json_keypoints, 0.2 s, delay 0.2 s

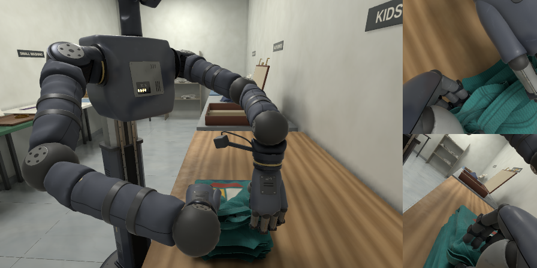R 463 -133 91, -32 41 -86, -53 67 52, 29, tips 15 25 124, 21 69 125, 4 68 125, -12 67 121, -28 69 109. L 569 -49 92, -34 38 -86, -53 68 51, 30, tips 15 -24 124, 20 -69 125, 4 -69 125, -13 -67 122, -28 -70 109. Base. Camera 791 -481 443, -64 71 -29, 75 66 -2
{"right": {"points": [500.7, -181.4, 193.3, 475.5, -149.0, 78.0, 449.7, -116.2, 103.1], "thumb": [14.8, 24.8, 124.3], "index": [21.0, 68.6, 125.0], "middle": [4.1, 68.3, 125.1], "ring": [-12.2, 66.5, 121.2], "little": [-27.9, 68.5, 109.1]}, "left": {"points": [610.0, -94.2, 195.3, 555.6, -32.1, 104.8, 582.1, -65.7, 79.4], "thumb": [15.2, -24.2, 124.3], "index": [20.4, -69.2, 125.2], "middle": [4.0, -68.6, 125.2], "ring": [-12.6, -66.9, 121.8], "little": [-27.6, -69.7, 109.5]}, "base": [0.0, 0.0, 0.000]}

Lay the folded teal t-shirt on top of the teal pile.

{"right": {"points": [502.0, -181.8, 196.2, 480.8, -154.4, 78.9, 455.1, -121.9, 100.5], "thumb": [15.1, 25.9, 124.1], "index": [21.0, 66.8, 125.2], "middle": [4.6, 67.9, 125.4], "ring": [-12.2, 67.8, 121.2], "little": [-27.5, 70.2, 108.7]}, "left": {"points": [610.8, -97.1, 197.9, 563.1, -42.7, 100.3, 584.0, -69.0, 82.8], "thumb": [16.0, -35.2, 122.1], "index": [20.9, -64.6, 124.2], "middle": [4.0, -66.6, 124.2], "ring": [-12.6, -63.6, 121.8], "little": [-27.6, -65.8, 109.5]}}
